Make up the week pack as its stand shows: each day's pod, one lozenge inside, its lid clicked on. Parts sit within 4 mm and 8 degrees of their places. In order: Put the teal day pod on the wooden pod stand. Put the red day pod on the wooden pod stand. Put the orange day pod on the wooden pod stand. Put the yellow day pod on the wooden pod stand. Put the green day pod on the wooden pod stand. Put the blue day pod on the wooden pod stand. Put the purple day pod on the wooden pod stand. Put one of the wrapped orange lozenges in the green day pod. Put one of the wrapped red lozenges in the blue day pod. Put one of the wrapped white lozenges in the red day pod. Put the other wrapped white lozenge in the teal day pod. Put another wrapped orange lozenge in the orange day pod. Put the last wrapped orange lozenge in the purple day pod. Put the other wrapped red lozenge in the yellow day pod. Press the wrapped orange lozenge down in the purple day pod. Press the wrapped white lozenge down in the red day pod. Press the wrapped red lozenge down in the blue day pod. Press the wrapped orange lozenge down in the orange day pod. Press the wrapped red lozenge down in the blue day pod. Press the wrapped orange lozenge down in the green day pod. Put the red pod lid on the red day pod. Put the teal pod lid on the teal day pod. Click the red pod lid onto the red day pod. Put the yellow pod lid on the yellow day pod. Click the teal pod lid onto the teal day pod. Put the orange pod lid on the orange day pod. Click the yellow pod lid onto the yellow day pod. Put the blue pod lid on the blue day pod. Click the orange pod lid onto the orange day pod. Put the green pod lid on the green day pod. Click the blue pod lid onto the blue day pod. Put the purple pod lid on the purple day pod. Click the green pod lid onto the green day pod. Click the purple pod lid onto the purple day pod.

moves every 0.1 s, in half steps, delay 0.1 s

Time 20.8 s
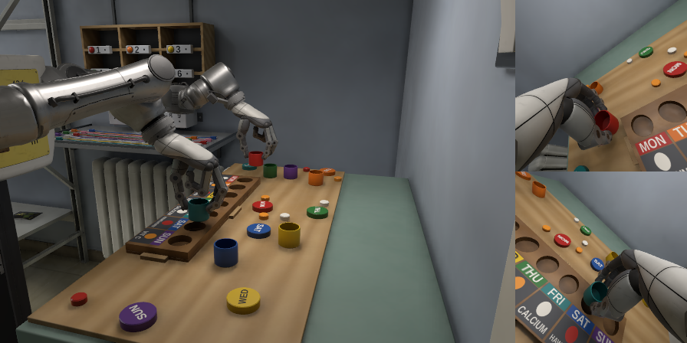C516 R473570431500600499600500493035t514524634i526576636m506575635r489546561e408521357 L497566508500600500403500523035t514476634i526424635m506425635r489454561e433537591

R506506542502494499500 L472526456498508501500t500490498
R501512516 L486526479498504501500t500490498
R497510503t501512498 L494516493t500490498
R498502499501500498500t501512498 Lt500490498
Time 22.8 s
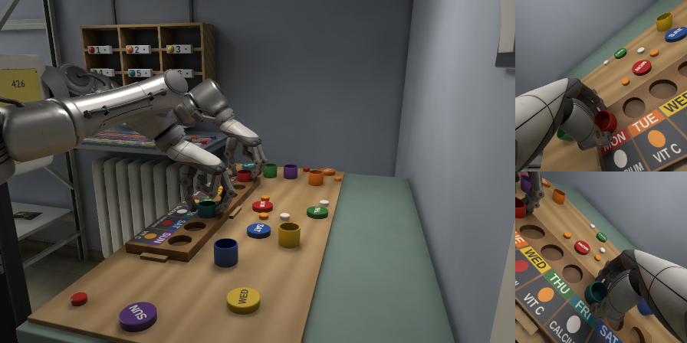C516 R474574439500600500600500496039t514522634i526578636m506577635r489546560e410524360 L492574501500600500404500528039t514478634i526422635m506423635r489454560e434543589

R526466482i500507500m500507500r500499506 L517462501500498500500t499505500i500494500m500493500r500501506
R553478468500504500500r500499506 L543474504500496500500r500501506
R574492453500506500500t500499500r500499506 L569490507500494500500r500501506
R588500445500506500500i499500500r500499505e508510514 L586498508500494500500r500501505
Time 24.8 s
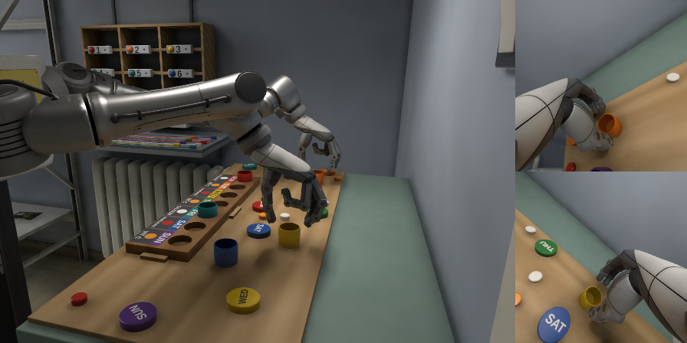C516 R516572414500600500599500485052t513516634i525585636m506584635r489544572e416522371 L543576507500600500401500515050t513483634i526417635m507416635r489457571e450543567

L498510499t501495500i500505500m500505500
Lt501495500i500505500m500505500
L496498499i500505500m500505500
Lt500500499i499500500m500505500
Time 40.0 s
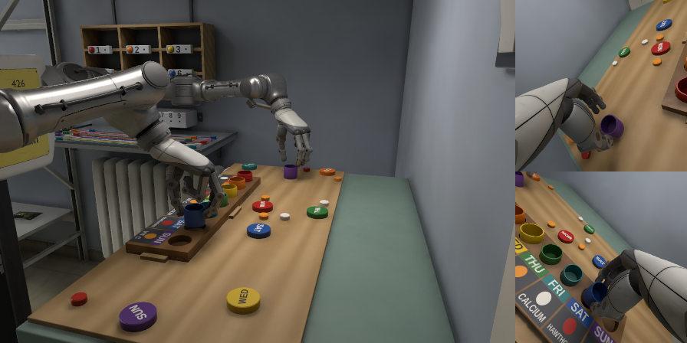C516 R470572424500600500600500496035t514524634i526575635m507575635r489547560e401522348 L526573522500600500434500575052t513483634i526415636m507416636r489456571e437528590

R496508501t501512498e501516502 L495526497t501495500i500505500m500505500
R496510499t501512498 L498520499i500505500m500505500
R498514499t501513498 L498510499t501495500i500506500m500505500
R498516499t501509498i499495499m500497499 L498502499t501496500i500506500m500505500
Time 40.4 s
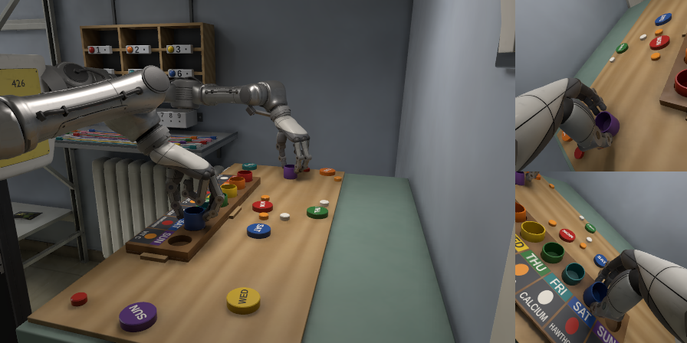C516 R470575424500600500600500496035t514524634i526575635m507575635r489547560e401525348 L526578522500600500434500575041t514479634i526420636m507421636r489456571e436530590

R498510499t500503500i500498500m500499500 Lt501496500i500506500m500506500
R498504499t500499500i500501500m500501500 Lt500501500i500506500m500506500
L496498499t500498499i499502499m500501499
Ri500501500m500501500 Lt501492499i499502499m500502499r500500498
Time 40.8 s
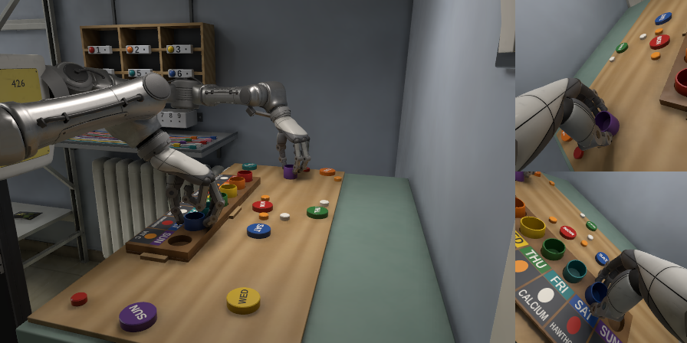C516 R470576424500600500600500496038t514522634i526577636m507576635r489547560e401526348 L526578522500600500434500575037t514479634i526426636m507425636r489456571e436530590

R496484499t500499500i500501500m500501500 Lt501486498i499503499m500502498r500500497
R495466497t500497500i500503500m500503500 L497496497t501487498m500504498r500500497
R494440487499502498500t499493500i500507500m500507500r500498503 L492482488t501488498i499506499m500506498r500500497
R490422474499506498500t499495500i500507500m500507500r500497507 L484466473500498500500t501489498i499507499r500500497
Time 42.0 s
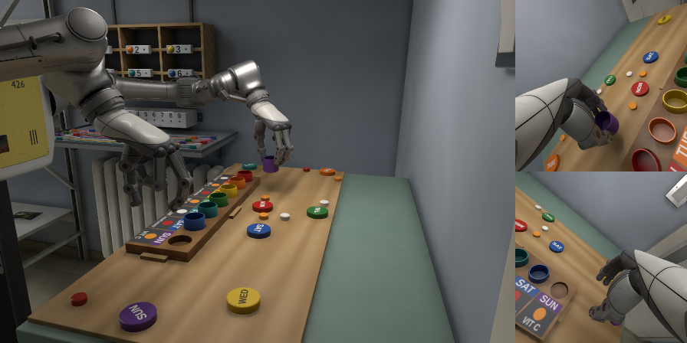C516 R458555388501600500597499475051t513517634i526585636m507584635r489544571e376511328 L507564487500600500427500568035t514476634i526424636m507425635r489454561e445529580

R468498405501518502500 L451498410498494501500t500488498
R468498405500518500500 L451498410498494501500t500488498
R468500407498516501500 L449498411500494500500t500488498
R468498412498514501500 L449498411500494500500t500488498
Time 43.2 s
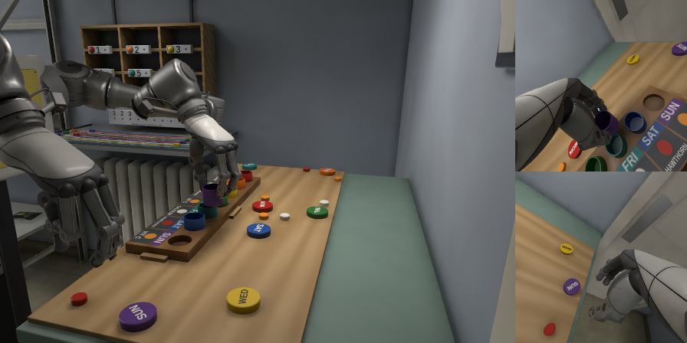C516 R447556354500600500589500455051t513517634i526585636m507584635r489544571e350507319 L475564427500600500417500555035t514476634i526425636m507425635r489454561e462538527

R499498502 L450500417499494498500t500488498e497502405
L455504424499494498500t500488498e492502411
L466518441498494501500t500488498e489512434
L477532463498496501500t500488498
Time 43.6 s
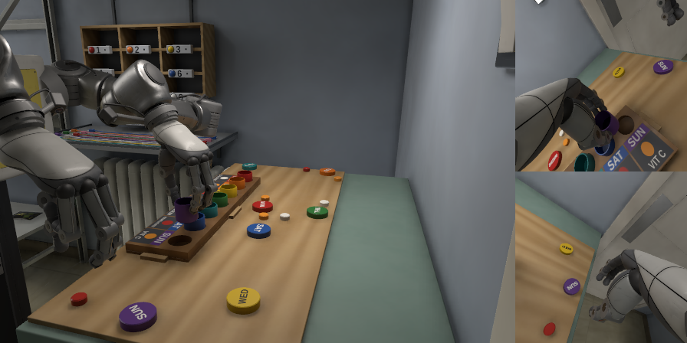C516 R447556354500600500589500455051t513517634i526585636m507584635r489544571e350507319 L466566410500600500414500551035t514476634i526425636m507425635r489454561e460539509

L487532485t500488498
L495524497t500488498
L499512502t499489498
Lt499489498
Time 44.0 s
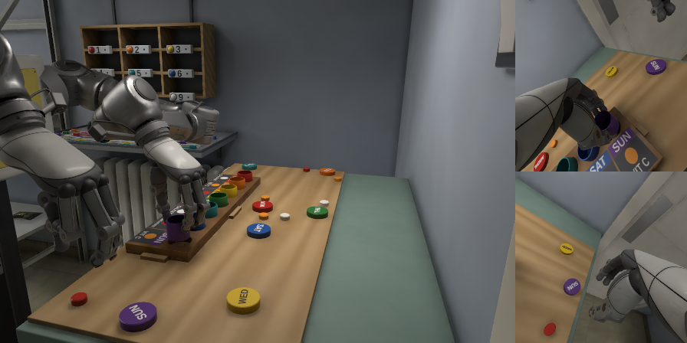C516 R447556354500600500590500455051t513517634i526585636m507584635r489544571e350507319 L465571408500600500414500551035t514476634i526425636m507425635r489454561e459543507

Lt499488498
Lt499488498i500506499
Lt499488498
Lt499488498
R499498504 L499498504t499489498
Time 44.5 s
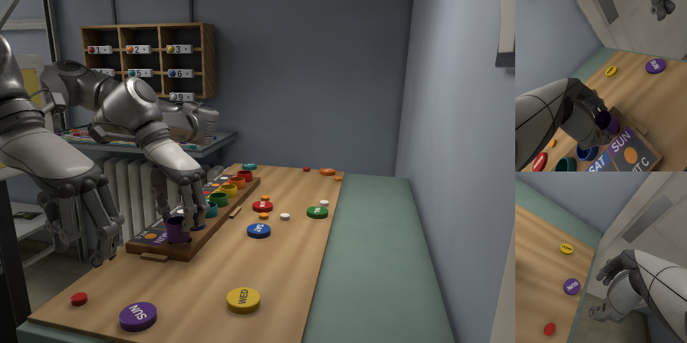C516 R447556354500600500589500455051t513517634i526585636m507584635r489544571e350507319 L465571408500600500414500551035t514476634i526425636m507425635r489454561e459543507

R500496506 L502498506t499489497
R500496506 Lt499489497
Lt499489498
Lt499489498
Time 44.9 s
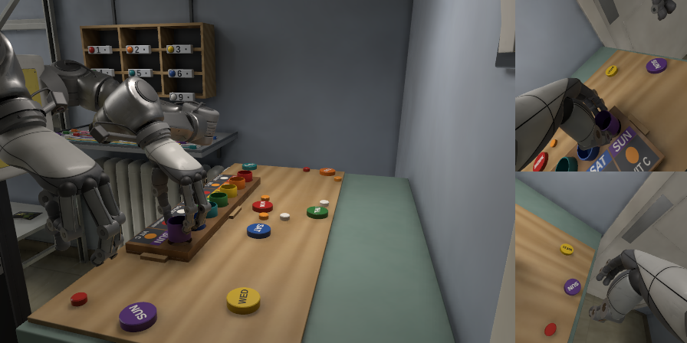C516 R448555354500600500589500455051t513517634i526585636m507584635r489544571e350507319 L465571408500600500414500551035t514476634i526425636m507425635r489454561e459543507

Lt499489498
L497500503t499488498
L497502503t499488498
L499504502t499488498
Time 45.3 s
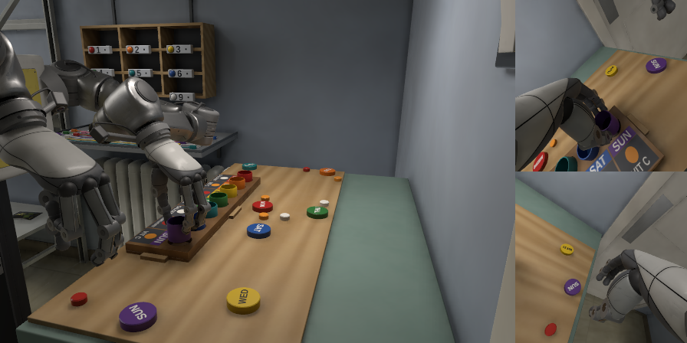C516 R448555354500600500589500455051t513517634i526585636m507584635r489544571e350507319 L465572408500600500414500551035t514476634i526425636m507425635r489454561e459543507

L499508502t499489498
L499512502t499489498
L499514502t499489498
L499514502t500493499i499504499m500503499
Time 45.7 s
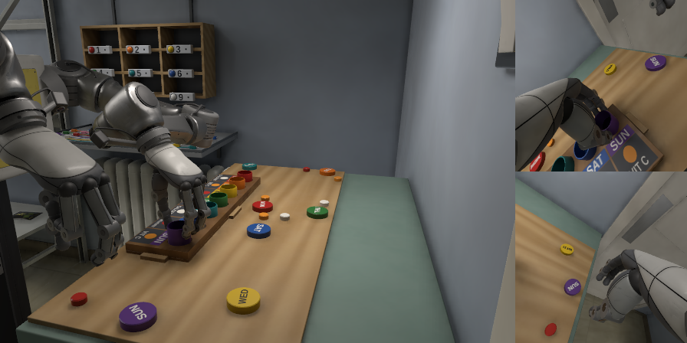C516 R448555354500600500589500455051t513517634i526585636m507584635r489544571e350507319 L465575408500600500414500551035t514476634i526425636m507425635r489454561e459545508

L499510502t500499500i500501500m500501500
Lt500501500i500499500m500499500
hold
L499496502i500499500m500499500
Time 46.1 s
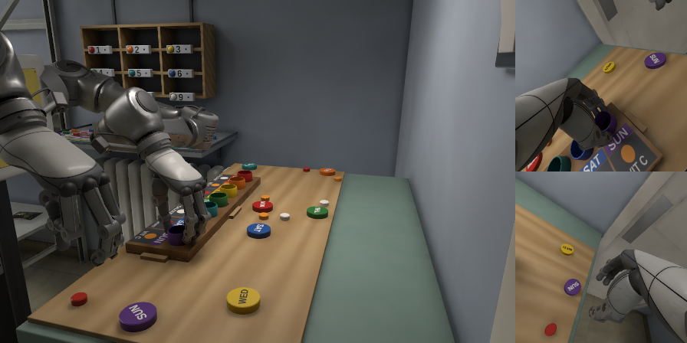C516 R448555354500600500589500455051t513517634i526585636m507584635r489544571e350507319 L465576408500600500414500551038t514478634i526423636m507423636r489454561e458546508

L499486502t500501500i500499500m500499500
L499470504t499504500i500496500m500496500
L499452504t499507500i500491500m500492500r500502504
L501446502t499505500i499493500r500503507e508466491
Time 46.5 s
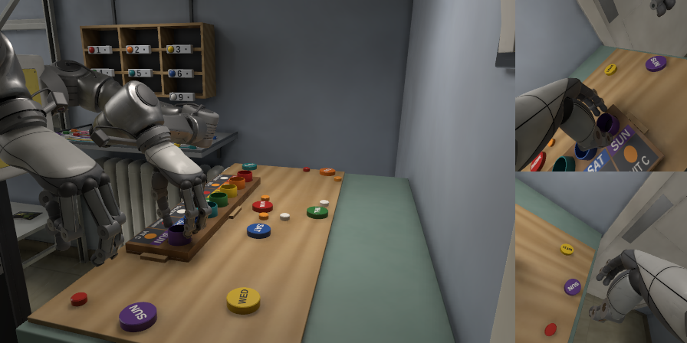C516 R448555354500600500589500455051t513517634i526585636m507584635r489544571e350507319 L465570409500600500414500551046t513481634i526419636m507419636r489454561e459543507

L501456502t500502500r500503507e507470494
L499472502r500501506
Lr500500504
L499496502
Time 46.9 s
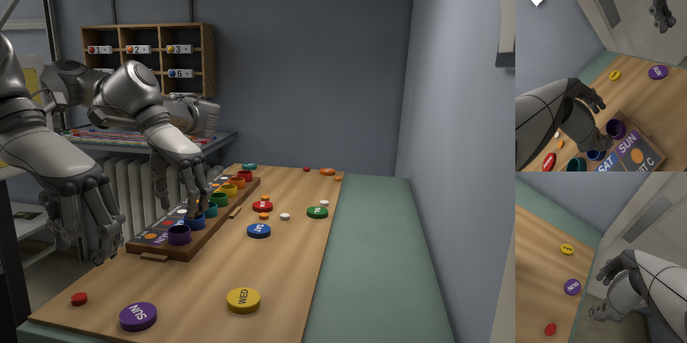C516 R448555354500600500589500455051t513517634i526585636m507584635r489544571e350507319 L465564409500600500414500551052t513484634i526415636m507415636r489457570e460538507

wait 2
Lm500501500
Lt499504501i498494501m499509496
Lt498513501i496484501m498528480
Lt497522500i494477499m499535459
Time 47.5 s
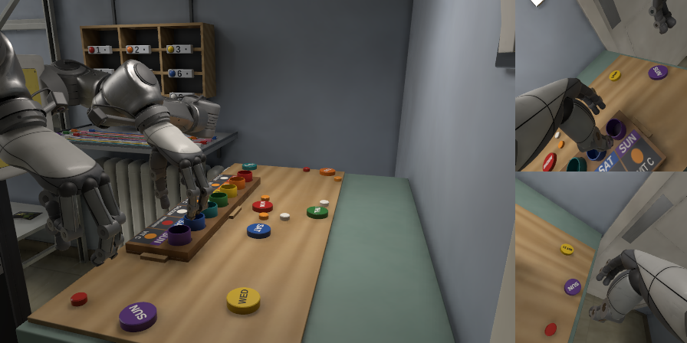C516 R448555354500600500589500455051t513517634i526585636m507584635r489544571e350507319 L465564409500600500414500551054t512488635i524408637m506428629r489457571e460538507

Lt497521498i494480497m501526454
Lt498514497i495488497m501508471
Lm501503488
Lm500500494
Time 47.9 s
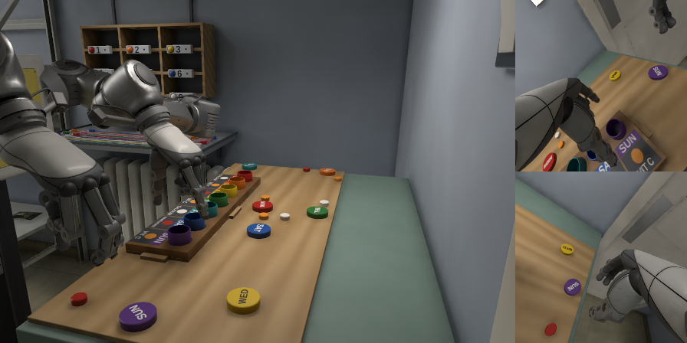C516 R448555354500600500589500455051t513517634i526585636m507584635r489544571e350507319 L465564409500600500414500551073t509509633i517388634m506452585r489457571e460538507

Lt500501500i499500500
hold
Rt499496500i498505501m500494497 Lm500500499
Rt498488501i496514501m499480486
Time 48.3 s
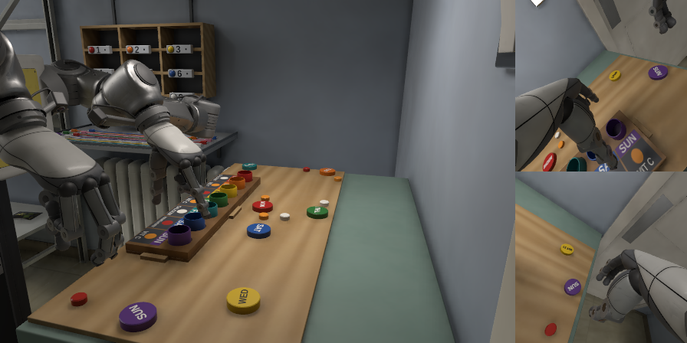C516 R448555354500600500589500455052t513517634i526586636m507583635r489544571e350507319 L465564409500600500414500551074t509511633i516387634m506453580r489457571e460538507

Rt497479500i494522500m499468467
Rt496478499i493521498m500471453
Rt498484498i494513497m501484462
hold
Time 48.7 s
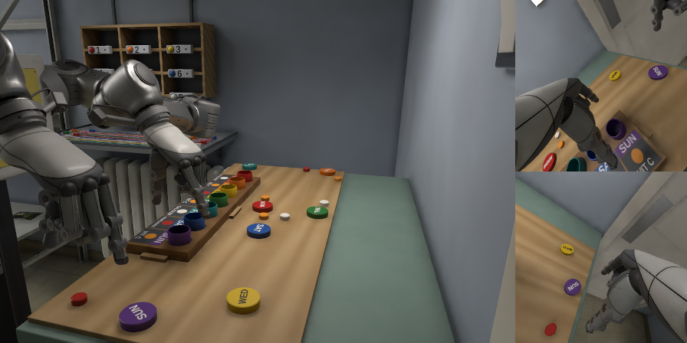C516 R448555354500600500589500455071t509492634i518610635m506548587r489544571e350507319 L465564409500600500414500551074t509510633i516388634m506453580r489457571e460538507

Rm500499493
hold
Rm500500499
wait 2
R497500503t501505501i500497501 L502498508500496500500t501495501i500507502
R495500506500498500500t501509501i500494501 L506498515500492500500t501492501i500511502
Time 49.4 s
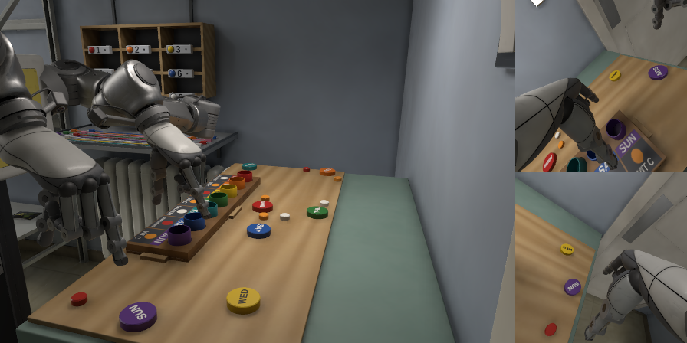C516 R448555354500600500589500455073t509490633i516611635m506547580r489544571e350507319 L465564409500600500414500551074t509510633i516388634m506453580r489457571e460538507

R494502508t502511501i500491501 L514498527500488500500t502489501i500513501
R495504510500498500500t502511500i500490500 L521498537500482500500t502490500i500511500
R493508512500496500500t502510499i500491499 L527498548500476500500t502490499i500509497
R489510514t502510495i500491496 L528498552500474500500t502491496i500509494e504500528
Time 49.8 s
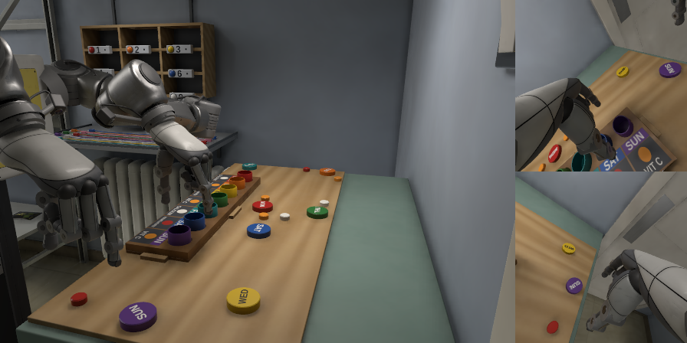C516 R447557356500600500590500457053t511503634i516599636m506547580r489544571e350508319 L469564415500600500409500540052t511497634i516404636m506453580r489457571e461540511

R486512517498496499500t502510492i500491493 L530498554502472499500t502490493i500509491e510474535
R485514519499494498500t503510490i500490491 L530498554502472499500t502490491i500509491e514450542
R483516522500492500500t502510492i500491491 L531498556499472498500t502490492i500509494e513442544
R482520522500492500500t502510496i500490495 L531498556500472500500t502490495i501510497e510444541
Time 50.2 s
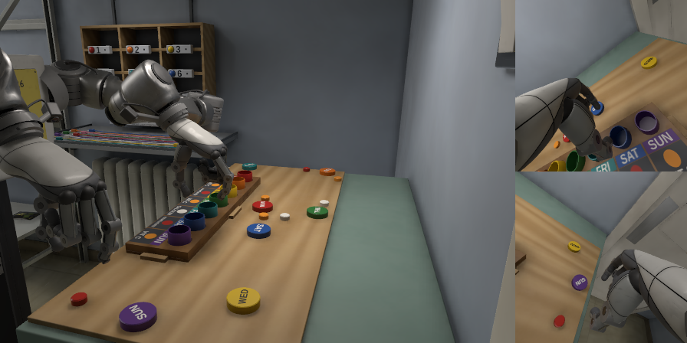C516 R444560359501600500592499460033t514517625i517585627m506547580r489544571e348509318 L476564426500600500402500520033t514484626i516417625m506453580r489457571e463531520

R482522524500492500500i501491498 L533498555500472500500t502492498i501503499e508438533
R480522525500492500500i501497500 L532498553502472499500i500503500e505448530
R482524524500492500500t500502500i500497500 L530496554502472499500t500497500i500502500e502456527
R483524522500494500500t498493503i500497499m500500499r500500499 L531496556500472500500t498506503i500504499m500500499e502464527
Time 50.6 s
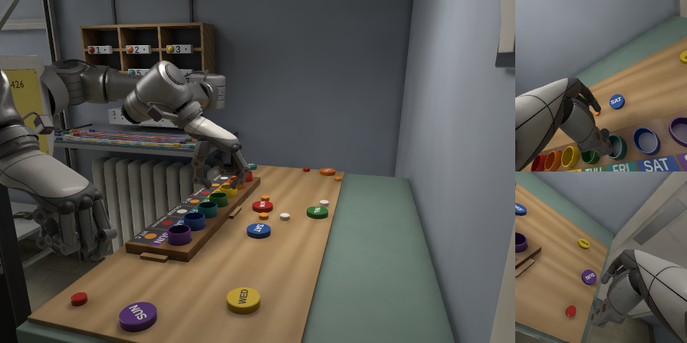C516 R440565364501600500594499466021t515525622i517577624m506547580r489544571e347511318 L484564438501600500400501499021t515475623i517423624m506453580r489457571e464519528

R485524519500494500500t499495502i501495499m500500497r500500497 L531498556500472500500t499506500i500502500m501500500e498460528
R486524517t500497499i500499500m501500500r500499500 L531498556500472500500t500502499m500500501e497468526
R489524514500496500500t501502498m500500501r500500501 L530498554500472500500m500500501e498476521
R493524510500496500500e504516499 L532498553500472500500t501496499e496470522
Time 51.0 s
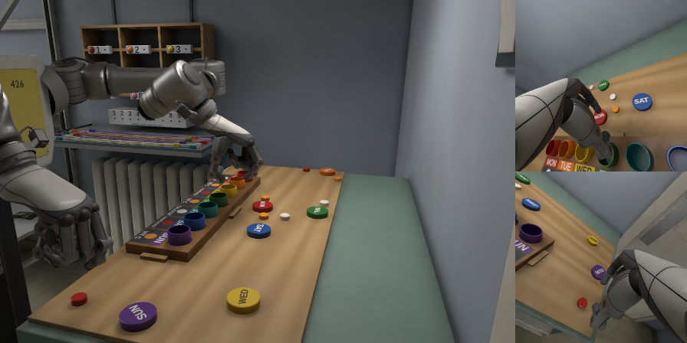C516 R437572367501600500595499470023t515521623i518573623m507547579r489543570e346513318 L491564450501600500403501477023t515479623i517425624m507453580r489457571e464512535

R495522510t501505499i500501500 L533498555502472499500t500498500e496474516
R494522508500498500500t500502499i500499499 L531502556502472499500t500497499i500503499m500500498r500500499e496490516
R497516503t500503499i500497499m500500498r500500498 L530508554500472500500t500499500i500500499m500500499r500500501e496480514
R497516503t500502500i500501500m500500501r500499500 L530522554500472500500t500499500i500501500e496486516
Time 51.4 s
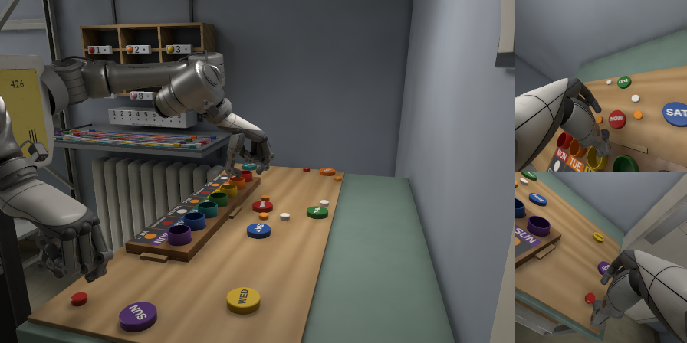C516 R436577368501600500596499472020t515524622i517574623m506547580r489544571e346516318 L498565461501600500410501457020t515476622i517426623m507453580r489457570e462507540

R499512502t500502500i500499500m500501500r500500499 L530536552500472500500t501498500i500499500m500500501e499510511
R499510502i500502501m500500501r500500501 L526548546500476500500
R499508502 L519552536502482499500i500499500
R499506502i500501500 L514546525501486498500
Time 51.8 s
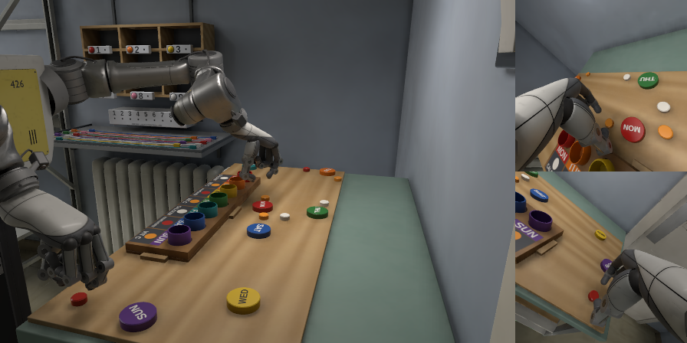C516 R436580369501600500596499472018t516526622i518574624m507547580r489543571e346517318 L504574472500600500420500440018t516474622i517426623m507453580r489457572e462511542

R498504501 L506534515
R498502501 L500518506
L497508503500500500500
hold
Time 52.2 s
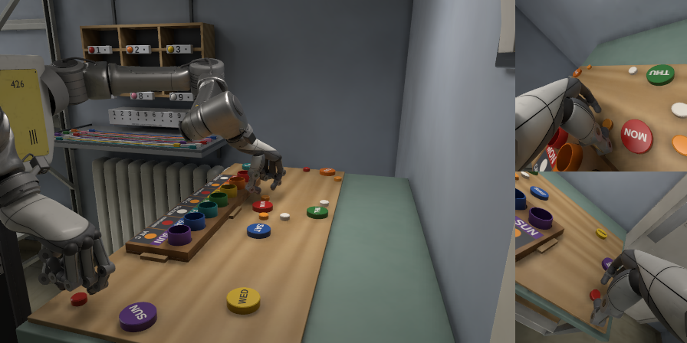C516 R436581368501600500596499472018t516526622i518575623m507547580r489544571e346518318 L506580474501600501423501437018t516474622i517425623m507453580r489457572e462514543

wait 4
L498498501
hold
L498498501
hold
hold
L499510502
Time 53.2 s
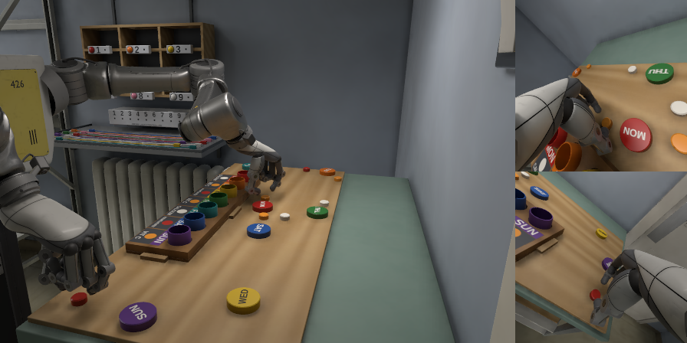C516 R436581368501600500596499472018t516526622i518575623m507547580r489544571e346518318 L506581474501600501423501437018t516474622i517425623m507453580r489457572e462514542

L498522501t500499500i500501500
L498524501t501495500i501505500
L499518502
L499510502t501495500i501505500
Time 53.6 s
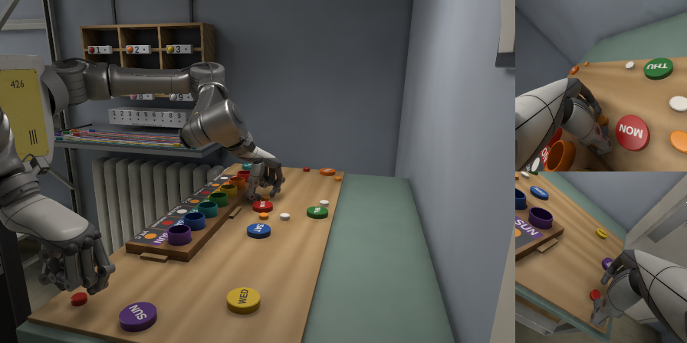C516 R436581368501600500596499472018t516526622i518575623m507547580r489544571e346518318 L506585474501600501423501437013t516470622i518429623m507453580r489457572e462517542

L499504502t501496500i500505500
Lt501496500
Lt501496500i500505500
Lt500499500i500501500
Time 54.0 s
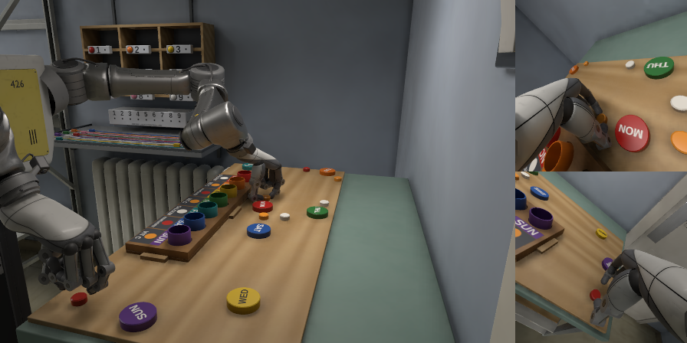C516 R436581368501600500596499472018t516526622i518575623m507547580r489544571e346518318 L506585474501600501423502436008t517466622i518431624m507453580r489457572e462517542

Lt500498499i500503499m500500498r500499497
Lm500500496r500500497
L496500501t500497499i501504499r500500497
L496488501m500500497r500500497e503490497
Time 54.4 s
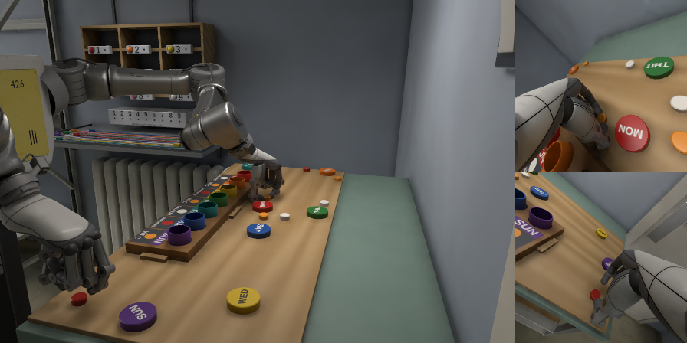C516 R436581368501600500596499472018t516526622i518575623m507547580r489544571e346518318 L506585474501600501423502436008t517466622i518431623m507453577r489457569e462517542

L496472499t500498500m500500497e502480499
L491454497499506502500r500499498e499474504
L486444494499514504500i500503499e497470511
L478446490500524506500e496468514
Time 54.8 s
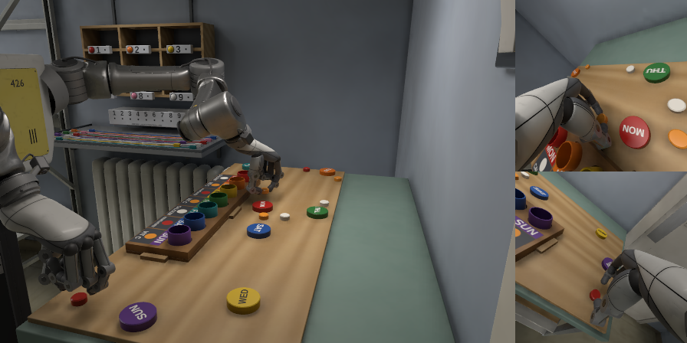C516 R436581368501600500596499472018t516526622i518575623m507547580r489544571e346518318 L504577473499600500420500441008t517467622i518432623m507453574r489456566e462512543

L472454483498530509500
L472470481498534509500
L470490482498536509500
L469496480498534509500
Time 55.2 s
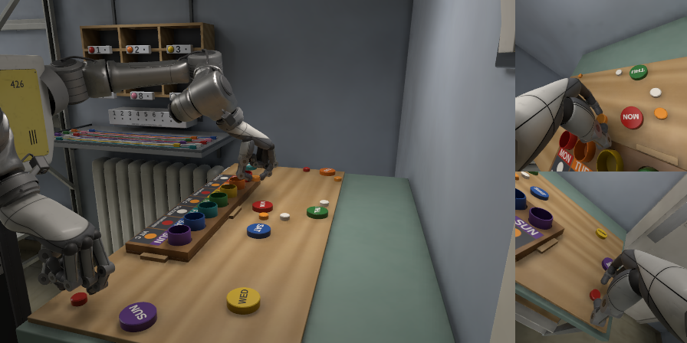C516 R436581368501600500596499472018t516526622i518575623m507547580r489544571e346518318 L498571469493600501407494463008t517467622i518432623m507453574r489456566e461507547

L469498480498534509500
L469498480497536509500
L467500480497536511500
L468500482499534511500e498492507
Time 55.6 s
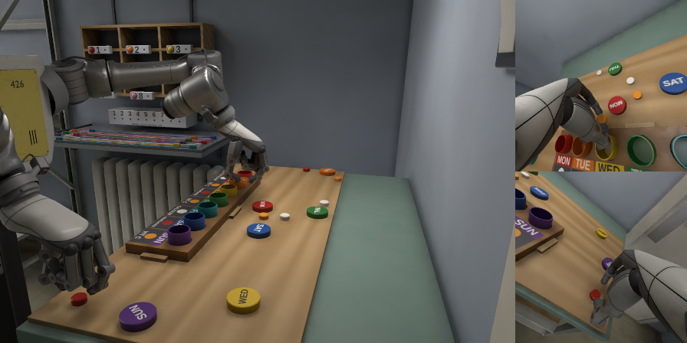C516 R436581368501600500596499472018t516526622i518575623m507547580r489544571e346518318 L491571464486599502402487489008t517467622i518432623m507453574r489456566e460507549

L470498482498534509500
L469498480498534509500
L469498480497534509500
L469498480497536509500
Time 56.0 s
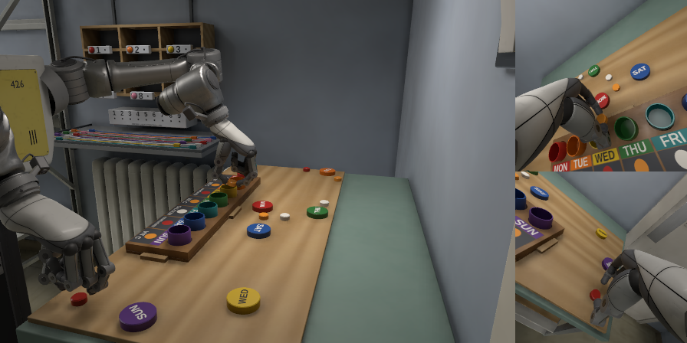C516 R436581368501600500596499472018t516526622i518575623m507547580r489544571e346518318 L484571459481598506403480515008t517467622i518432623m507453574r489456566e460506550

L470498482498534509500
L472498483498528509500
L478500488498522507500
L488504493499514504500
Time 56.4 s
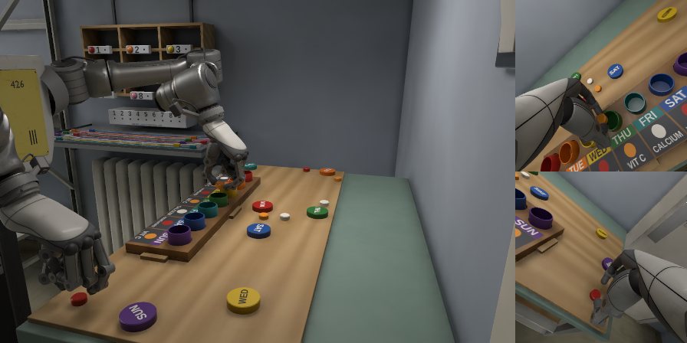C516 R436581368501600500596499472018t516526622i518575623m507547580r489544571e346518318 L478571456477597510410475536008t517467622i518432623m507453574r489456566e460507550

L493508498
hold
hold
hold
